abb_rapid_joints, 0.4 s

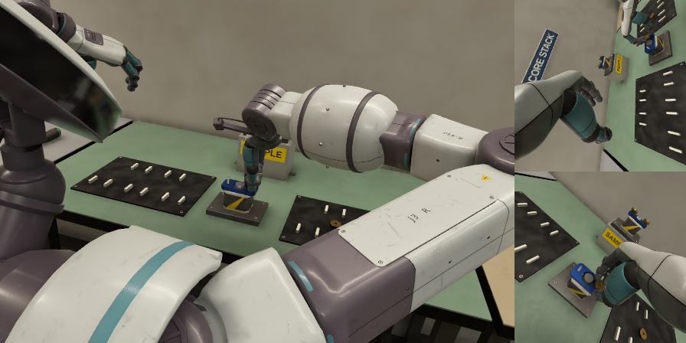R joints 146 45 -104 117 71 -65 62, 729 -73 956, 0 -1 -100, 96 29 0, 16, tips 21 39 152, 34 76 154, 9 76 154. L joints 151 73 -85 125 78 -65 0, 685 298 1144, 50 27 -82, -65 75 -15, 68, tips 22 -14 154, 30 -102 155, 6 -102 155. Torso joints 287. Base. Camera -98 -341 1412, 86 27 -44, 34 -94 9
T_ROB_R: MoveAbsJ [146.2,45.2,-103.6,117.3,71.0,-64.5,61.6], vmax, fine, tool0;
T_ROB_R: g_MoveTo 16.1;
T_ROB_R: Set_thumb [21.2,39.3,152.3];
T_ROB_R: Set_index [33.7,75.5,154.0];
T_ROB_R: Set_middle [8.8,76.0,153.5];
T_ROB_L: MoveAbsJ [150.6,73.5,-85.4,125.2,77.7,-65.1,-0.3], vmax, fine, tool0;
T_ROB_L: g_MoveTo 67.6;
T_ROB_L: Set_thumb [21.8,-14.1,153.5];
T_ROB_L: Set_index [29.8,-102.0,155.0];
T_ROB_L: Set_middle [6.0,-102.1,154.7];
Set_torso [286.9];
Set_base [0.0,0.0,0.0];

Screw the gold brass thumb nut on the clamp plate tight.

T_ROB_R: MoveAbsJ [147.7,39.3,-104.9,117.6,67.1,-80.3,89.3], vmax, fine, tool0;
T_ROB_R: g_MoveTo 0.3;
T_ROB_R: Set_thumb [24.3,66.2,142.9];
T_ROB_R: Set_index [31.8,63.2,149.6];
T_ROB_R: Set_middle [8.2,63.7,148.4];
T_ROB_L: MoveAbsJ [150.4,73.5,-85.5,125.2,77.5,-65.0,-0.2], vmax, fine, tool0;
T_ROB_L: g_MoveTo 68.0;
T_ROB_L: Set_thumb [21.8,-14.2,153.5];
T_ROB_L: Set_index [29.8,-102.3,155.0];
T_ROB_L: Set_middle [6.0,-102.8,154.7];
Set_torso [288.7];
Set_base [0.1,0.0,0.0];
